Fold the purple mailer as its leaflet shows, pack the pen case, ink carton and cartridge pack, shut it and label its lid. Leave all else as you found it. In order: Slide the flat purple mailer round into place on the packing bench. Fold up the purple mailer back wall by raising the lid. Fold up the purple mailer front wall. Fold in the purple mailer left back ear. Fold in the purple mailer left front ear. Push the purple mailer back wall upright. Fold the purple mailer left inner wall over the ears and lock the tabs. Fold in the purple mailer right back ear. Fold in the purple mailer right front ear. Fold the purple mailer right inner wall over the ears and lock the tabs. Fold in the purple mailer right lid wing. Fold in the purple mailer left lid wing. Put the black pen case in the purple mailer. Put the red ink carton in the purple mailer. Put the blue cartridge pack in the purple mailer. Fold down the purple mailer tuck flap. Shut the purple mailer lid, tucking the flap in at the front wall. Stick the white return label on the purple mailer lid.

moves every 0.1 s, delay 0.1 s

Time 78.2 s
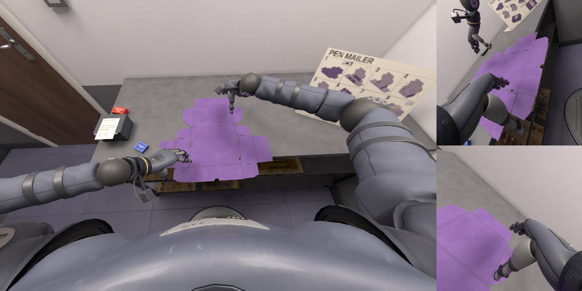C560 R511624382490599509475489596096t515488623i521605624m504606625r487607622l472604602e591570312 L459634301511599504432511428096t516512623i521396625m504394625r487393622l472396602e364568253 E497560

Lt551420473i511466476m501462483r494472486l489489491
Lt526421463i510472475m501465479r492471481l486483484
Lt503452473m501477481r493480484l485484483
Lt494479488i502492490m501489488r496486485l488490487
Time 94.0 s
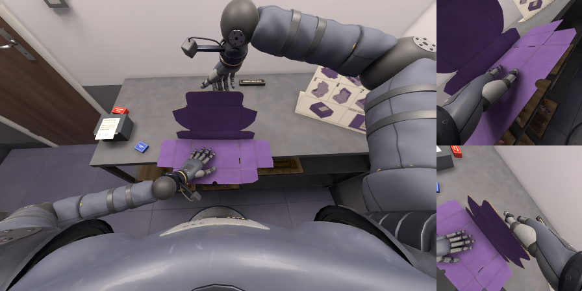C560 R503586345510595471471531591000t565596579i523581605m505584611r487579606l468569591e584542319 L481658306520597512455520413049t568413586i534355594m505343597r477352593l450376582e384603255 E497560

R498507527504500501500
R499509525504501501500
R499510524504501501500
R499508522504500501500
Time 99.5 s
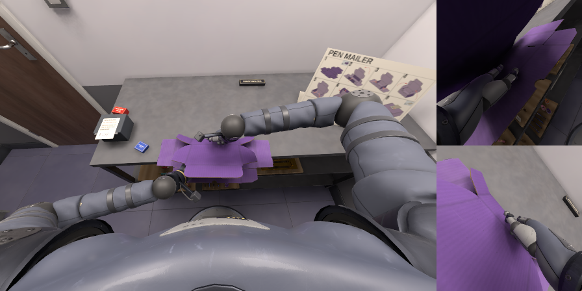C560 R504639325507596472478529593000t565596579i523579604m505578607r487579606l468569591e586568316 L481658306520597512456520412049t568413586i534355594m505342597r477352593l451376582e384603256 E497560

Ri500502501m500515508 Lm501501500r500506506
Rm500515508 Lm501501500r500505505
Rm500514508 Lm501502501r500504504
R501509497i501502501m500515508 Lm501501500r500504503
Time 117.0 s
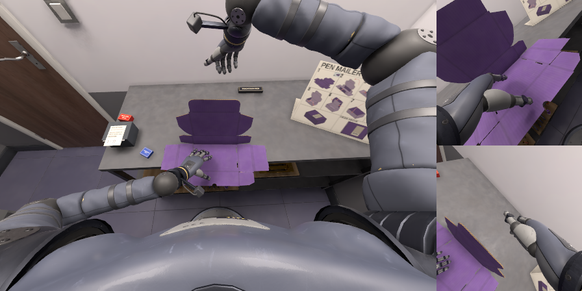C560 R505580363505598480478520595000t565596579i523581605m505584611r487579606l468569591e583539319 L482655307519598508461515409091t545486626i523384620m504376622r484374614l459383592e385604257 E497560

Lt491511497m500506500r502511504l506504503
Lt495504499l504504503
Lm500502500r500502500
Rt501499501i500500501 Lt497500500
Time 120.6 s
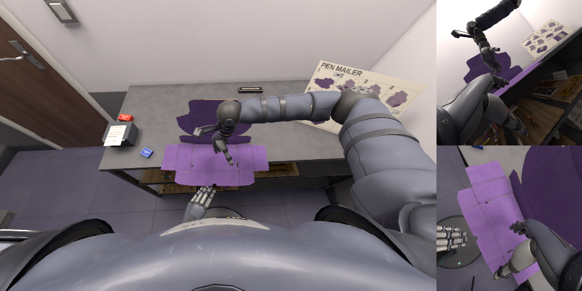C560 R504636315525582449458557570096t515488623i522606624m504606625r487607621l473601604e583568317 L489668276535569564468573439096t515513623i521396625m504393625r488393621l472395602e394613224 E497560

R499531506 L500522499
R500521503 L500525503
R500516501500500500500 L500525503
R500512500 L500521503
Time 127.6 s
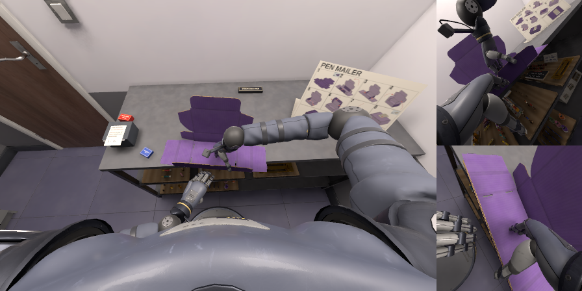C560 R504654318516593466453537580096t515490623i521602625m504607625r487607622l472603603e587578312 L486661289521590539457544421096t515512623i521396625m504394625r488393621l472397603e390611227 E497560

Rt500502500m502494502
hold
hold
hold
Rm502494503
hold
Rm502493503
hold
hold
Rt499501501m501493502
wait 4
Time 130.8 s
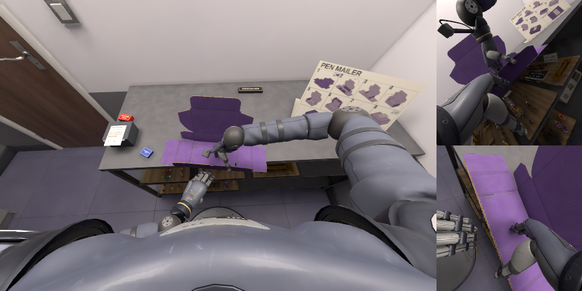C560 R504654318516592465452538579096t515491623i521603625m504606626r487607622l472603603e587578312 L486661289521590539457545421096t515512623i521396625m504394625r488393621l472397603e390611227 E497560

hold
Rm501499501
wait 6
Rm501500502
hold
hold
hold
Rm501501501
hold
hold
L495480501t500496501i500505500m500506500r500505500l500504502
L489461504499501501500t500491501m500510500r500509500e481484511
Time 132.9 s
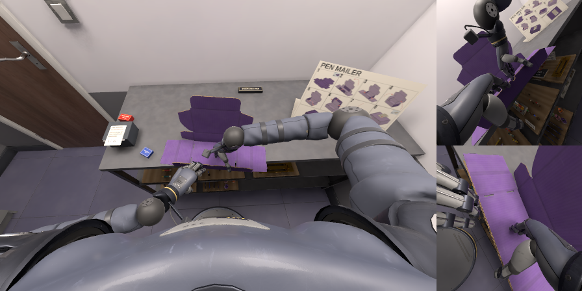C560 R504654318516592465452538579096t516491623i521604625m504606625r487607622l472603603e587578312 L475646297518594528450534420083t515502624i521405627m504404625r488402622l473406608e379600238 E497560

L464484535487508506500t500494500i500502499m500506500r500505500
L465486535487507506500i500501500m500502500r500508500l500504501
Rm501502501 L466490536489504502500t500497500i500503500m500502500r500502500l500503501
Rm501502501 L466496538491500498500t500496500m500501500r500507500l500504501
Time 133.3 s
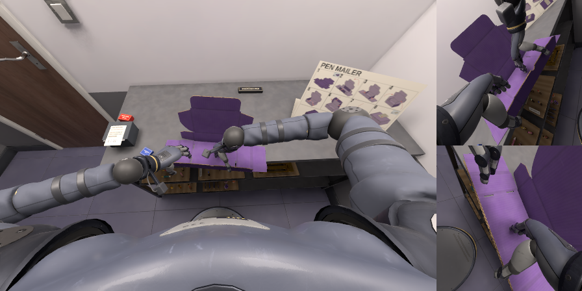C560 R504654318516593466452538580096t516491623i521604625m504606626r487607622l472603603e587578312 L459640311512599509439514422072t515496624i521409625m504410625r488410621l472410609e368580253 E497560

L467503540493496495500t500484500i500509500m500505500
L468507541494495494500t500495500i500506500l500505500
L471512541495494496500t500496500i500506500m500505500r500505500
Rm501503501 L476517541497494498500t500501500i500503500m500505500
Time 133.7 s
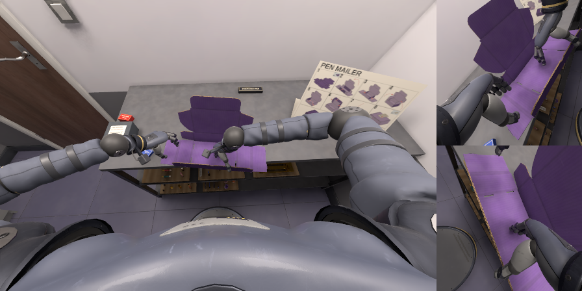C560 R504654318516593466452538580096t516491623i521604625m504606625r487607622l472603603e587578312 L445641328518598500443510418056t515486624i521417625m504414625r488415622l473416609e366571257 E497560

L482522540497495500500m500505500
L486524542498496501500t500495500i500503500m500501500
L494520546499498501500t500499500i500501500m500502500
L501516548t500501500e522513535
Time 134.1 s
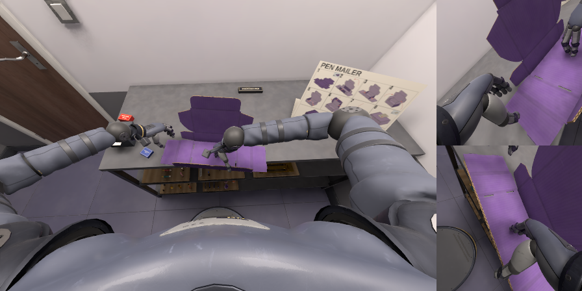C560 R504654318516593466452538580096t516491623i521604625m504606625r487607622l472603603e587578312 L438650346518598497449507414050t515485624i521420625m504418625r488419622l473417609e370576266 E497560

L508513542i500499500
L515512531
L525510512
Rm501504500 L532509494
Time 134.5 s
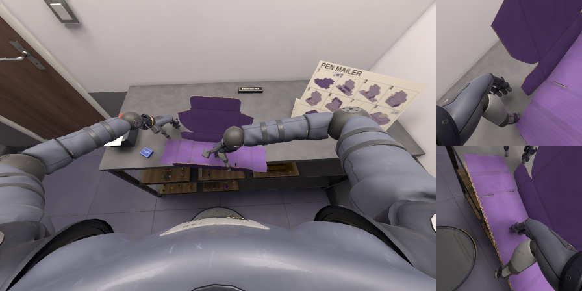C560 R504654317516593466452538579096t516491623i521604625m504606626r487607622l472603603e587578312 L442655361518598497449507414052t515486624i521420625m504420625r488419622l473417609e380581279 E497560

L527510480
L517508473
L502504472501503500500
L491499475502507501500
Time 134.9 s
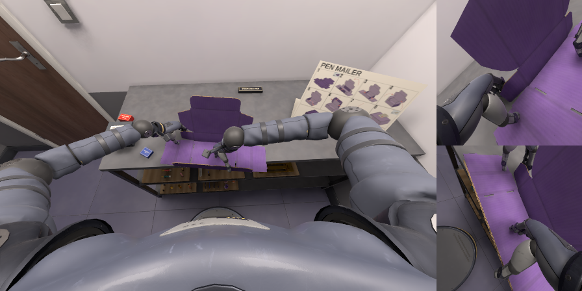C560 R504654317516592465452538579096t516491623i521604625m504606625r487607622l472603603e587578312 L452659352518598497449507415052t515487624i521420625m504420625r488419622l473417609e381585278 E497560

L492497477503512501500
L501497478504515501500
L509495481505516501500
L515494484505516501500i501502500
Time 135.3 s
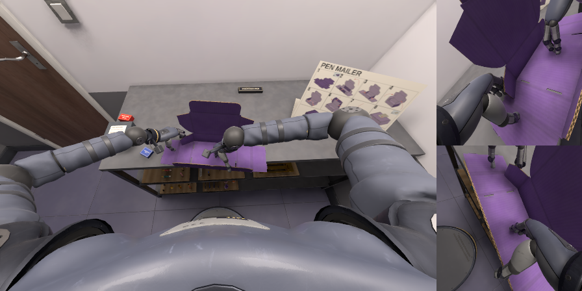C560 R504654317516592465453538579096t516491623i521604625m504606625r487607622l472603603e587578312 L451657342516599500434511426052t515487624i521419625m504420625r488419622l473417609e376581273 E497560

Rm502504501 L521496488505515501500e502496507
L526497492506513500500
Rt498502500 L530499493506509499500
L532504492506505498500
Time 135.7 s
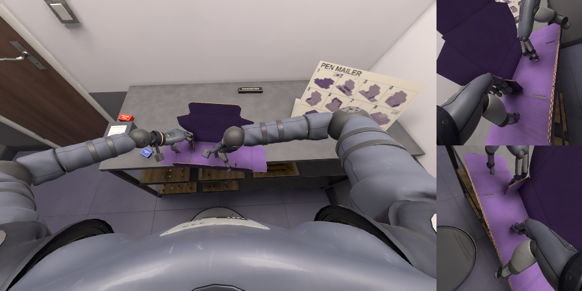C560 R504654317516592465453538579096t516491623i521604625m504606625r487607622l472603603e587578312 L460655337516599506420516442051t515487624i521421625m504421625r488419622l473417609e376580274 E497560

L534506496505503498500i500499500
L531507501504502498500m500498500
Rm501503501 L519505503
L507503502
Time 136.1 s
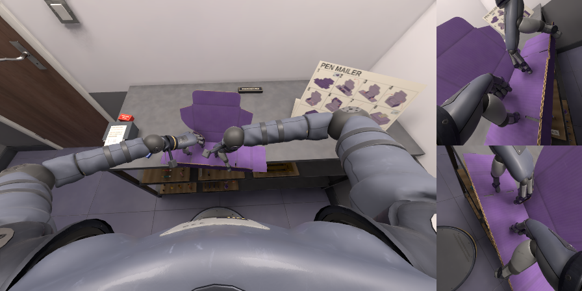C560 R504654317516593465453538580096t515491623i521604625m504606625r487607622l472603603e587578312 L473657336519597512418523447052t515487624i521420625m504420625r488420621l473417609e382588276 E497560

Rm501504502 Lm500500501r499499500
L498500501m500501500
L488497502499500501500
L476495502497499501500
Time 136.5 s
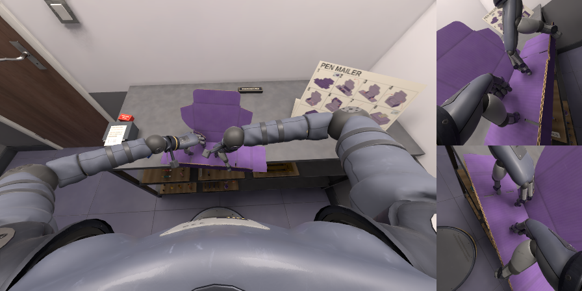C560 R504654318516593466453537580096t515491623i521604625m504606626r487607622l472603603e587578312 L473657336519597512418523447052t515487624i521420625m504420625r487419621l473417609e383589276 E497560

Rt499501500m501504500 L472496503495498501500
L473497505495497502500
L475499506495496502500
L477500507494495501500
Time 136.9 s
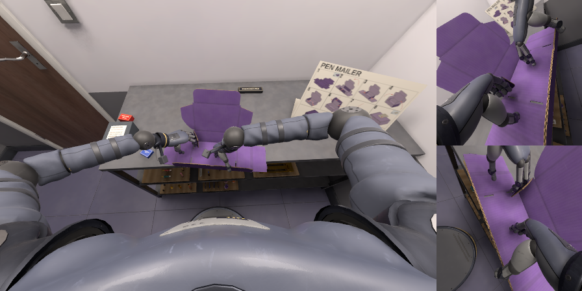C560 R504654318516593466453538580096t515492623i521604625m504606626r487607622l472603603e587578312 L462655337516598507420517443052t515487624i521420625m504420625r487419621l473417609e378582275 E497560

L479502508494493500500
L481504508495490500500
Rm502504500 L488503505
Rt499501501
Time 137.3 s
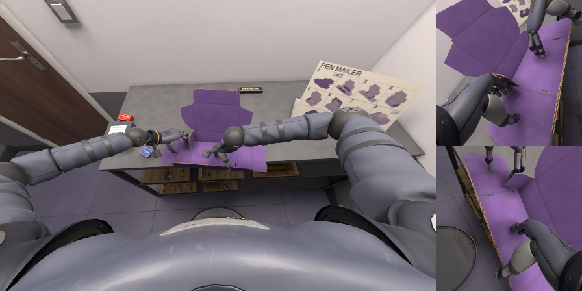C560 R504654317516593466452538580096t515491622i521604625m504606626r487607622l472603603e587578312 L453656339516599501427512433052t515487624i521420625m504420625r487419621l473417609e375579274 E497560

L500501501500499501500r501500500
hold
Rm501504500
Rt499502500
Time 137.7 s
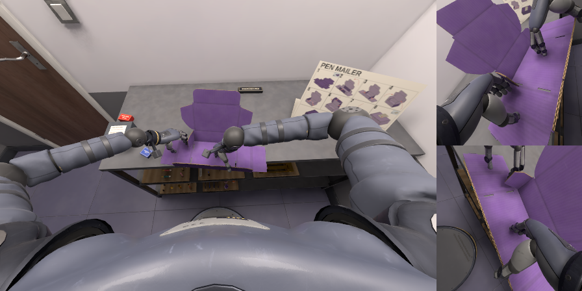C560 R504654317516592465453538579096t515490623i521604625m504607625r487607622l472603603e587578312 L452656339515599501427512432052t515487624i521420625m504420625r488419621l473417609e375579273 E497560

hold
Rm501504501 L499500500t500502500i500498500m500498500r500499500l500499500
L488498490502494499500
L477495478505487498500t500503500i500497500m500497500r500497500l500497500
L474496469507486497500m500497500
L477500467507488498500
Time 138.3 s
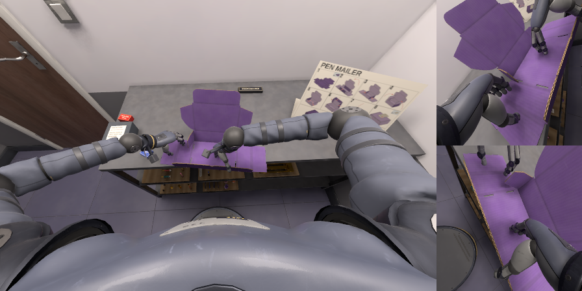C560 R504654317516592465452538579096t516491623i521604625m504606625r487607622l472603603e587578312 L447655334516599506434515426056t515488624i521418625m504418625r488417621l473415609e371578264 E497560

L481503469507490499500t500503500i500497500m500497500r500497500l500497500e490500454
L485504472507492499500t500503500l500498500e494499460
Rm502504501 L488506473506493500500e497501462
L489507472505493500500t500503500i499497500m500497500r500498500l500499500e500502463
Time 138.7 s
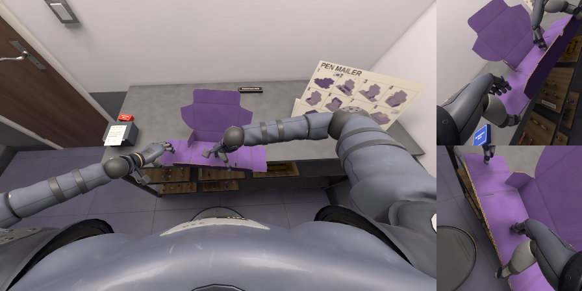C560 R504654317516592465453538579096t516491623i521604625m504607625r487607622l472603603e587578312 L439655322517597520447526419062t515491624i522415625m504415625r488414621l472411609e366578244 E497560

L493508472505493499500r500498500e504506461
L497509472506493498500i500498500l500499500e508510459
Rm501504501 L500511471506492498500t500502500i500499500r500498500l500499500e513514455
L507512472506491498500t500502500i500498500m500498500r500498500l500498499e521521452
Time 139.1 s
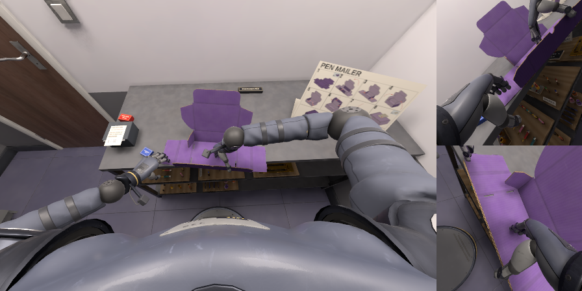C560 R504654317516592465453538580096t516491623i521604625m504606625r487607622l472603603e587578312 L435658310516594530456533417067t515494624i521412625m504412625r488412621l472410609e367581227 E497560

L516513473506491497500e531528448
L527512480505493498500t500502500i500498500r500498500l500497499e535532459
L536511490503496499500e533532478
L532507504e519525501
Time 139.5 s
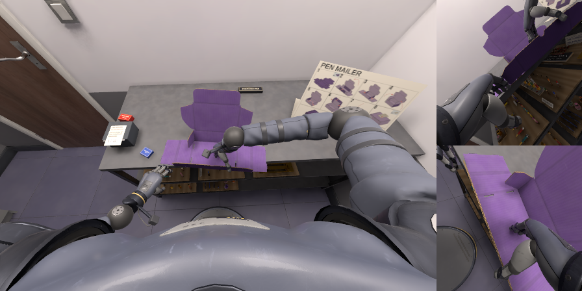C560 R504654318516593466453538580096t516491623i521604625m504607625r487607622l472603603e587578312 L442662299515591540468542415071t515496624i521410625m504410625r488410621l473411609e379591207 E497560

L520504517500502500500t500499500i500502500m500501500r500502500l500501500e504516520
Rt498502500 L507500523499508501500t500496500r500502500e487503535
L498497524498514501500t500499500i500501500r500501500l500502501e474489545
Rm502503501 L494496524497517501500t500494500i500503500m500502500r500502500e471480549
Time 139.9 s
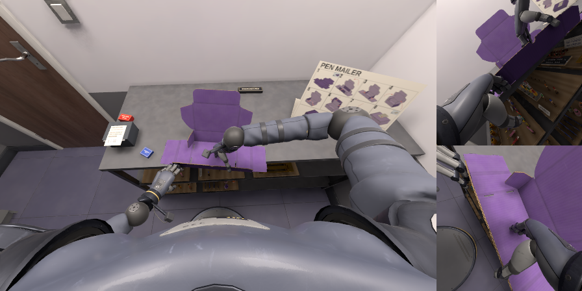C560 R504654317516593466453538580096t516491623i521604625m504607625r487607622l472603603e587578312 L452664303516590540465543417069t515495624i521411625m504411625r488410621l473409608e382599213 E497560

L494496524496517502500t501485499i500509500m500504500r500504500l500503501
L497495522496516502500t501475498i500514500m500506500
L500494519495513503500t500502500i500501500m500501500l499500500
L501494517495511504500t499508501i500498500m500501501r500504500l499503500
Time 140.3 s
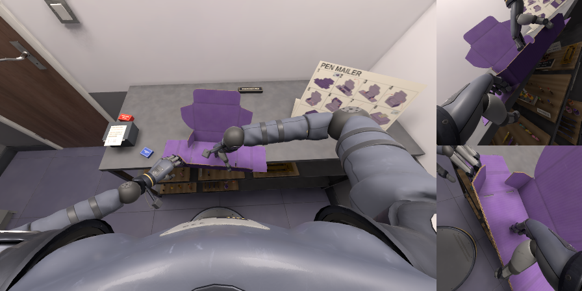C560 R504654318516593466453538580096t515491622i521604625m504606626r487607622l472603603e587578312 L450662312523592531444538426047t516480624i521420625m504417625r488414621l473412609e371590235 E497560

L503493517495509504500e494478543
Rm501504500 L508493516495508504500t500503500l500502500e498481541
L510493514494508505500m499500500l500501500e501481541
Rt500501500 L514493512495508505500t500498500i500501500m500501500r500502500l500502500e504484538
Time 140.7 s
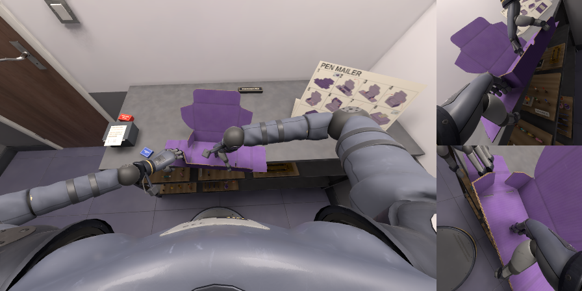C560 R504654318516593466453538580096t515492622i521604625m504606626r487607622l472603603e587578312 L452660318521596521432530433054t515488625i521419625m504418626r488418621l472415610e368580254 E497560

L524493507496506504500t501493500i500503500m500502500
Rm501504501 L530495498497503503500t500499500i501500500
L530498486i500499500
L524500481i500498500
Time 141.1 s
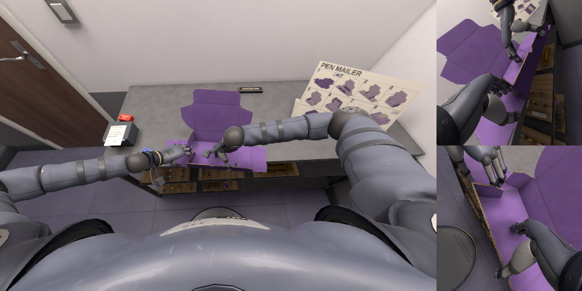C560 R504654317516592465453538579096t516492622i521604625m504606625r487607622l472603603e587578312 L460657320516598514425521437049t515484625i521422625m504420626r488419622l472417610e371578267 E497560

Rm501505501 L512501488i500498500
hold
hold
L497500505
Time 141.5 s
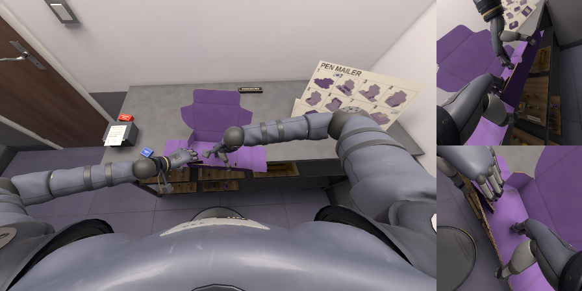C560 R504654318516593466453538580096t516492622i521604625m504607625r487607622l472603603e587578312 L467657315516598514425521437052t515486625i521419625m504420626r488419622l472417610e373582266 E497560

L489500513500501500500i501500500
L482500518i501500500m500499500r500499500
L478501516
Rt498501500 L478502509500499499500t500502500i500499500m500498500r500498500l500498500
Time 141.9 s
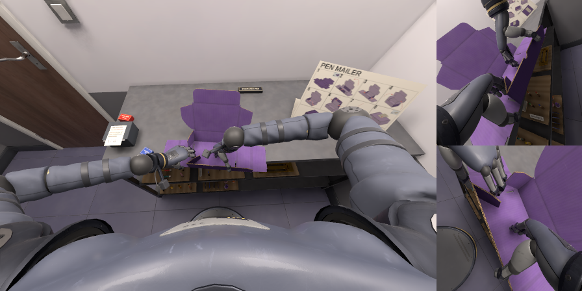C560 R504654317516593466452538580096t516492622i521604625m504606625r487607622l472603603e587578312 L462657319516598514424521438052t515486625i521419625m504420626r488419622l472417610e372579267 E497560

Rt498501501m501505500 L480504502502496498500
L483506496503495496500t500504500i499497500m500497500r500497500l500497500
L484508491504493495500t500503500
L487507491504493496500
